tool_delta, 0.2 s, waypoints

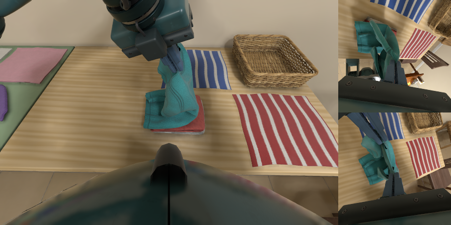R 13 189 269, 39 88 28, 92 -37 -12, 2. L 14 185 369, 44 85 -29, 90 -42 14, 4. Base. Head 0 52. Camera 427, 0 79 62, 100 0 0

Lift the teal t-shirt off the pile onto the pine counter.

R510514471494499500503 L490514470502500499496 B500501500 E501500
